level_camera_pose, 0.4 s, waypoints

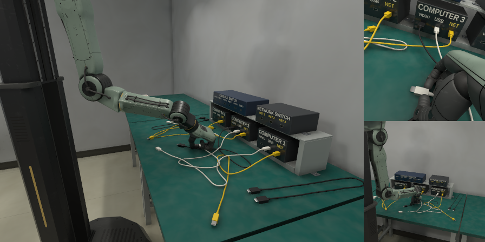R 80 417 885, -11 94 34, 98 3 22, 3, tips 23 40 126, 24 72 127, 8 52 86, -13 49 77. Base. Camera 1211, -1 30 95, 100 2 0
R520604471489594534598503522003t500500500i500500500m500500500r500500500 B500500500

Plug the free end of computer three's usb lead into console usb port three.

R520605471489593534598504522000t503523489i504481490m500500493r500501495
